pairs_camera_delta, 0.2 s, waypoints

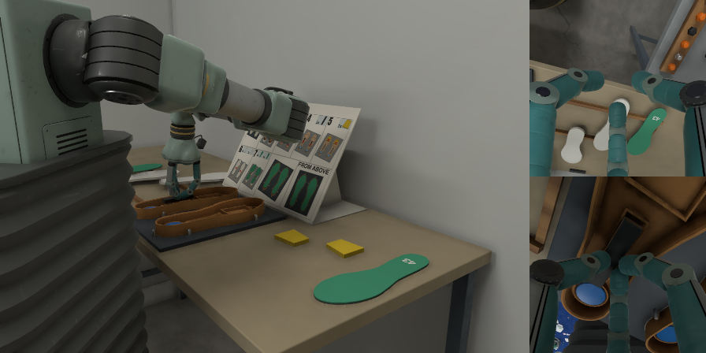R -217 43 1106, -11 94 33, 57 33 -75, 7, tips 0 -16 146, 8 6 145, -7 5 145. L -619 -153 1099, 1 97 26, -99 -2 12, 29, tips 0 23 146, 20 -11 147, -19 -11 147. Base. Camera 1176, -1 -97 -26

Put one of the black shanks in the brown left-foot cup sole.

R: position x=+0 y=+4 z=+0 rotation rx=-0.3 ry=+0.3 rz=+0.1 grip=-7 thumb thumb_x=+0 thumb_y=+4 thumb_z=-1 index index_x=-1 index_y=-2 index_z=-1 middle middle_x=+2 middle_y=-3 middle_z=-2 | L: grip=+1 thumb thumb_x=+0 thumb_y=+0 thumb_z=+1 index index_x=+0 index_y=+0 index_z=+0 middle middle_x=+0 middle_y=+0 middle_z=+0 | base forward=+0 left=+0 turn_left=+0.0
